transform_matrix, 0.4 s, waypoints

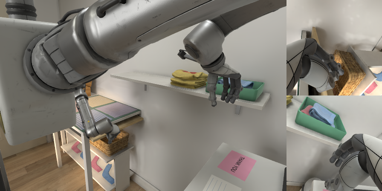R 499 -386 1131, 18 0 -98, 92 -34 16, 39, tips 14 23 134, 25 78 135, 7 78 136, -11 79 132. L 487 255 708, 1 61 -79, -100 1 0, 0, tips 19 -51 128, 29 -53 135, 7 -50 133, -11 -58 130. Base. Camera -69 -563 1299, 70 66 -29, 69 -72 2
right matrix: 0.339 0.924 0.176 0.499 0.939 -0.344 0.000 -0.386 0.061 0.165 -0.984 1.131; gripper: 0.039; thumb: 0.014 0.023 0.134; index: 0.025 0.078 0.135; middle: 0.007 0.078 0.136; ring: -0.011 0.079 0.132
left matrix: -0.006 -1.000 0.005 0.487 -0.790 0.008 0.613 0.255 -0.613 -0.001 -0.790 0.708; gripper: 0.000; thumb: 0.019 -0.051 0.128; index: 0.029 -0.053 0.135; middle: 0.007 -0.050 0.133; ring: -0.011 -0.058 0.130
base: 0.000 0.000 0.000

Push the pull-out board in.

right matrix: 0.339 0.924 0.175 0.500 0.939 -0.344 -0.002 -0.386 0.059 0.165 -0.985 1.131; ring: -0.011 0.078 0.132
left matrix: 0.000 -1.000 0.003 0.486 -0.785 0.002 0.619 0.283 -0.619 -0.002 -0.785 0.708; thumb: 0.017 -0.043 0.129; index: 0.028 -0.059 0.137; middle: 0.006 -0.054 0.135; ring: -0.011 -0.061 0.131
